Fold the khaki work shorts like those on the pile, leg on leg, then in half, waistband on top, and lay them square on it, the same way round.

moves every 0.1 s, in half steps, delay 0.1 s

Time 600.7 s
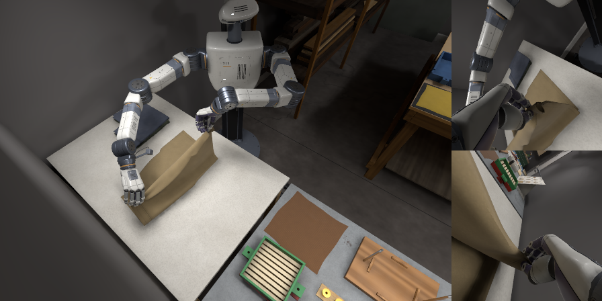C552 R405735365477588458563480425001t518546621i525563626m504561625r488556622l472556609e398690483 L477710439483593468570489430000t519453623i522439628m504448625r487452622l472449609e572681464

R486512514 L476534527t498487495i498518494
R486516514500498500500 L473536528499498497500t498488495
R485518515500498500500 L473536528499498497500
R486516514500496500500 L472536530
R483518515 L472538530498498499500
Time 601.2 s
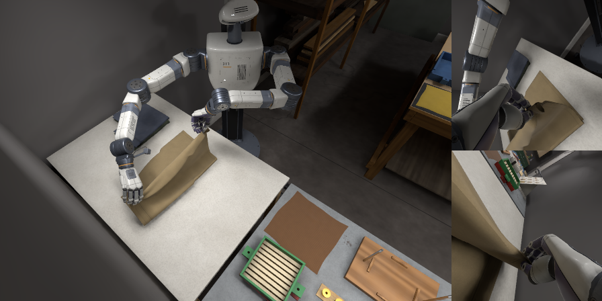C552 R401739368479588458564480426001t518546621i525563626m504561625r488556622l472556609e395692486 L470719446486593467571486431000t518453623i521439628m504448625r487452622l472450609e569685464

R488518514 L472540530498498499500l500501500
R486520514500498500500 L472540530498498499500
R486518514 L473540528498498499500e483510499
R486520514498498499500 L472540530498498499500e483508499
R488520512 L472540530e481506499
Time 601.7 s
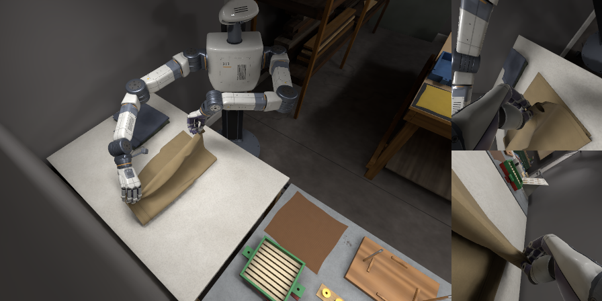C552 R398743371479588458565480427001t518546620i525563626m504561625r488555622l472556609e392695489 L464728453487593465572485432000t518453623i521439628m504448625r487453622l472451609e565688464

R486522514 L472540530499498497500
R486520512 L472538525
R488520512 L474538526498500499500
R489520511 L474536526498500499500
R489518511 L476538527
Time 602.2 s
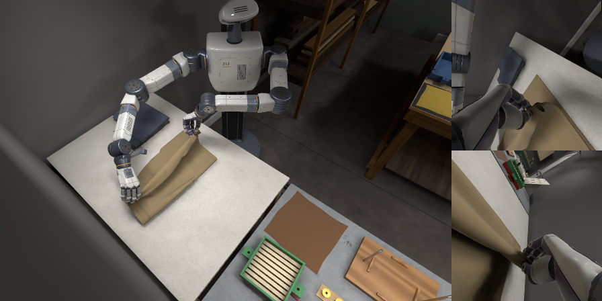C552 R395748374480588457566479428001t518546620i525563626m504561625r488555622l472556609e390698492 L458737459489593464572483433000t518453623i521439628m504448625r487453622l472451609e559691464

R487518510 L477536523498500499500
R489518511 L480536522
R492516510 L478532521499500497500
R492516510 L481530520499500497500
R492516508 L482528516
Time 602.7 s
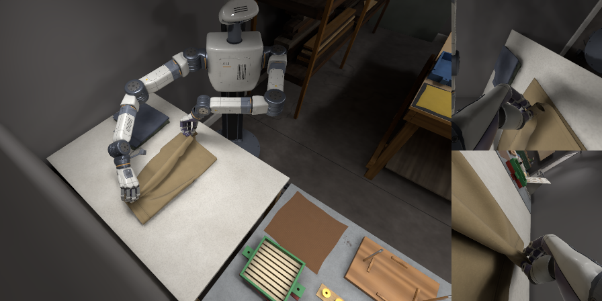C552 R393753377480588457566479428001t518546620i525563626m504561625r488555622l472556609e389700494 L452747465490592463572481433000t518453623i521439628m504448625r487453622l472451609e553694465

R492514508 L485528515498500499500
R493510506 L486524514
R493510506 L488522514498500499500
R494510504 L491518511
R497508503 L492514510
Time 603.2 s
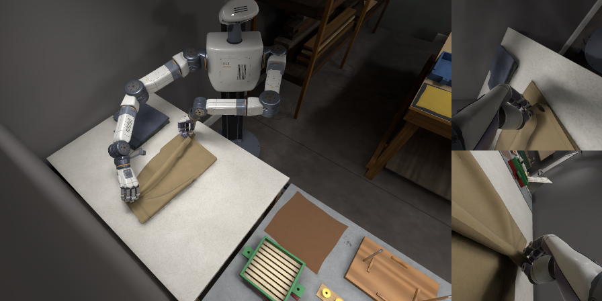C552 R391756379480588457566479428001t518546620i525563626m504561625r488555622l472556609e388701495 L448753469491592462572480434000t518453623i521439628m504448625r487453622l472451609e549697466

Le495510502
hold
hold
hold
R497502503501498498500 L496506505498500499500
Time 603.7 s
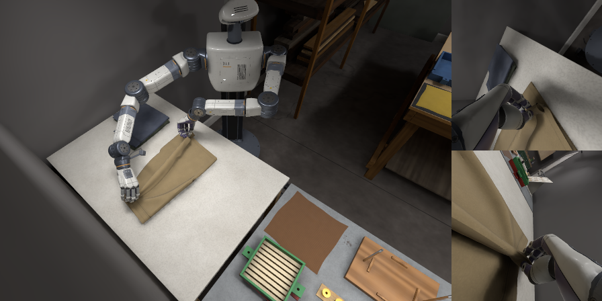C552 R391756379480588457566479428001t518546620i525563626m504561625r488555622l472556609e388701495 L448754469491592462572480434000t518453623i521439628m504448625r487453622l472451609e549698467

R494506504 L491512507
R493508506 L486516512e487516505
R493510506 L486518512e486526507
R493508506 L488516512e488530508
R493508506t501522488i495479492 L489514511e492528508
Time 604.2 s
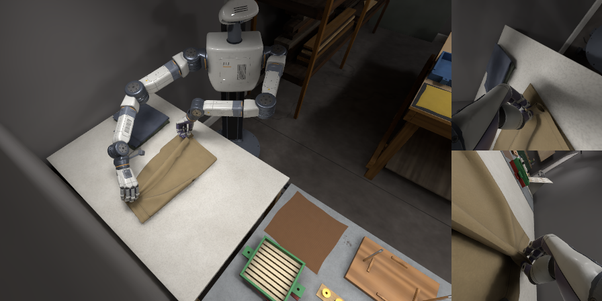C552 R390758380481588457566479428001t518546620i525563626m504561625r488555622l472556609e388703496 L445757472491592461572479434000t518453623i521439628m504448625r487453622l472451609e546702468

Rt501519491i495481493m501490496 Lt498493497i500515495m500501499r500498500l500497500
Rt500516493i496482494m501491497 L498504504t497502500i500509497m500498500r500494500l500494500
Rt501514494i498483494m501492497r500499500 Lt497509501i500505497m500495500r500492500l500492500
Rt501513495 Lt496510502m500495501r500492500
Rt501512495i499484495r500498500 Lt497507501l500495500
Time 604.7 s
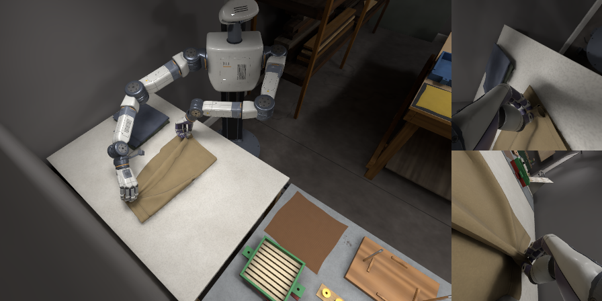C552 R389759381481588457566479428002t517545621i521563626m504561626r488555622l472556609e388703496 L445758472491592461572479434002t516461624i521443625m504444625r487445621l472444609e545705469

Rt501511496i499485495m500493497 Lt498507500i500499499m500497500r500496500l500495500
R497500501t500506498i499488497m500494498r500500499l500501500 L497500501t500503500i500498500m500498500
R497500503t499496501i499494498m500498499r500505500l500505500 L495500502502500501500t500503500i500495501m500496500r500496500l501495500
R493500506t499489502i500498499m500500499r500507500l500507500 L492498508
R492498508501500503500t499487502i500501499m500503499r500509500l500508500 L490498509503500503500t500503500i500495501m500496500r500495500l500496500
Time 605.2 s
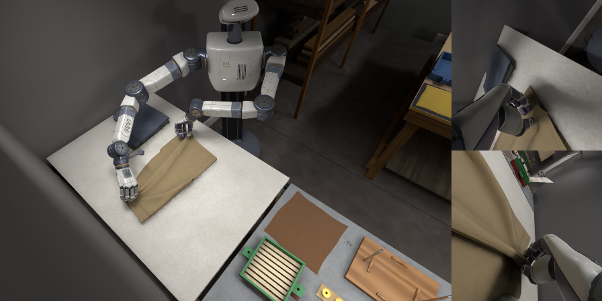C552 R389759381481588457566479428006t516539623i521560626m504560625r488558622l472560609e387703497 L444758473491592462572480434012t515467625i521440625m504440625r487440621l473437609e544705469

R490498509t499488502i500503500 L489498511503500503500i500497500
R489498511503500503500t499490501i500506500m500505500r500505500l501505500 L490500509503500503500t500504500i500496500m500496500r500496500l500496500
R491500511t500496500i500504500r500503500 L491500511503500503500
R492498510504500502500t500498500i500504500m500504501r500504500l500504500 L489500511503500503500t501504500i500496500m500496500r500496500l500496500
R492498508m500503500l500503500 L489500511503500503500
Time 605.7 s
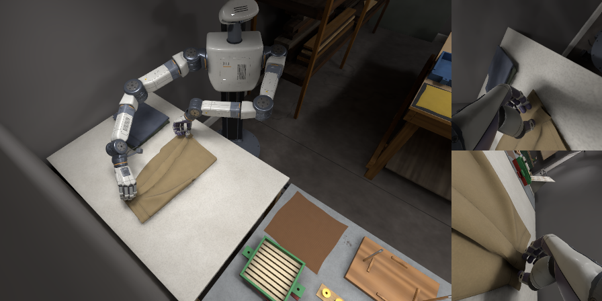C552 R386758384479589459567482428024t515527625i521566625m504566625r488566622l473568609e386702498 L441758476488593464572483433021t515472625i521435626m504435625r487434621l473432609e543706469

R490498509501500503500t500497500i500504500m500504500r500504500l500505500e494488504 L490500509503500503500t500504500i500496500m500496500r500496500l500496500
R490498509501500503500i500503500r500503500 L492500510503500503500t500503500i500497500
R490496509503500503500t500496500i500504500m500504500r500504500l500504500 L492498510503500503500t500505500i500496500m500496500r500496500l500496500
R492498510r500503500 L489498511503500503500i500497500m500497500l500497500
R492500510t500496500i500504500m500504500r500504500l500504500 L489498511503500503500t500505500i500496500m500496500r500496500l500496500
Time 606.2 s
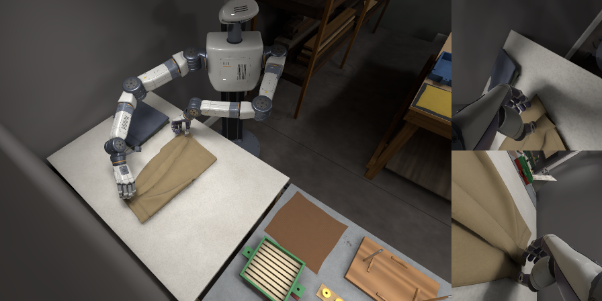C552 R384758386477589460567485427033t515523625i521571625m504571625r487571622l473573609e385700500 L439758478486593466573487433033t515477625i521429626m504429625r487429621l472427609e542707470

R492500510502500501500r500503500 L489500511503500503500i500497500m500497500r500497500l500497500
R490498509504500502500t500495500i500504500m500504500r500504500l500505500 L489500511503500503500t500504500i500495500m500495500r500495500l500495500
R490496509r500503500l500503500 L490500509503500503500
R490498509503500503500 L492498510503500503500
hold
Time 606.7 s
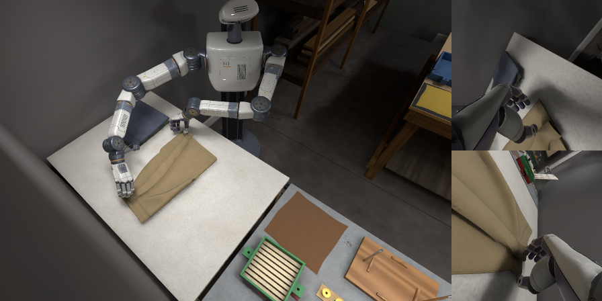C552 R381757388476589462567487427043t515518625i521576625m504576625r487576622l473578609e383699501 L436758481483594469573491432043t515482625i521424626m504424625r487423621l472421609e541709471

L497500503
hold
hold
hold
R502494501t501504500i500498500r500497500l500497500 L501494498t500495500i500502500m500501500r500503500l500503500
R504490502t501510498i500495499m500498499r500495500l500495500 L502490496501500503500t501490498i500505499m500502499r500505500l500505500
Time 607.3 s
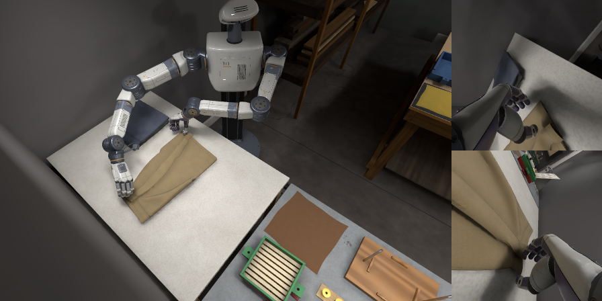C552 R381757388476589462567488427043t515518625i521575625m504576625r487576622l473578609e383698501 L436757481483594469573491432042t515481625i521424626m504424625r487423621l472422609e541709471

R507484503501500498500t500504500i500498500m500499500 L501484492500500504500t500496500i500505500m500505500
R512484503t501512498i500494499m500496500r500495500l500495500 L502484486501500507500t500495499i500503500m500502500r500505500l500505500
R518482503501500498500t500501501i500497501r500497500l500497500 L503482477501500507500t501487497i500507499m500504500
R524482504501500498500t500502500i500496500m500496500r500496500l500496500 L507482468503500508500t500498500i500505500m500505500r500504500l500504500
R533482503i500497500m500496500 L512484460503498508500
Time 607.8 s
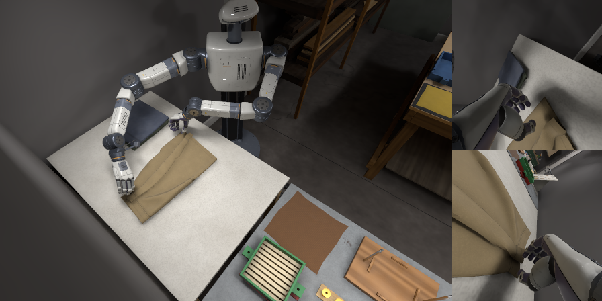C552 R385753389477590463567487427029t516527624i521569625m504572625r487569622l472571609e382696503 L436753477478593470574496432022t516468622i521433625m504429625r487430621l472429609e544709470

R540484502501500498500t499502500i500495500m500496500r500496500l500496500 L515486452502500510500t499503502i500503501m500504500r500504500l500504500
R549488501501500498500m500496500 L517488444502500510500t500502501i500501500m501500500e527496492
R554494501502500496500t500503500i500496500m500496500r500496500l500496500 L520492437502500510500t501491498i500505498m500502499r500504500l500504500e531484489
R558498500t500503500m500496500 L522498431502498510500t500497500i500503500m500504500e528488490
R558504500t500503500i500496500m500496500r500496500l500496500 L525504430502500510500t500497500i500504500r500504500l500504500e528506496
